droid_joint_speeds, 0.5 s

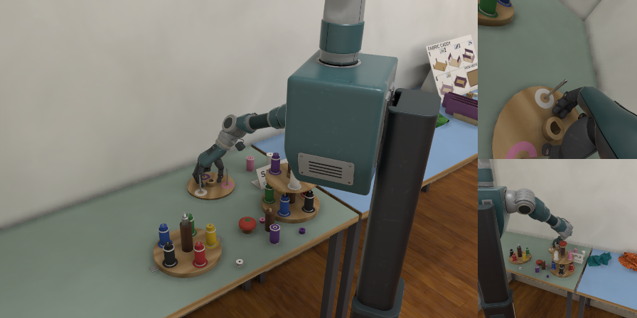R joints 32 44 -38 43 100 -52 -80, 548 -392 23, 0 0 -100, 71 71 0, 49, tips 15 15 125, 24 79 125, 6 79 125, -10 40 66, -21 39 60. Torso joints 869. Base. Camera -110 793 885, 36 -79 -50, -91 -41 -1

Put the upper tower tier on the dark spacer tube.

[-0.01, 0.02, 0.00, 0.03, 0.00, 0.00, 0.02, 0.50, 0.000, 0.004, 0.000, 0.000, -0.003, 0.000, -0.001, -0.003, 0.000, 0.000, 0.000, 0.000, 0.000, 0.000, 0.000, 0.000, 0.000, 0.000, 0.000]
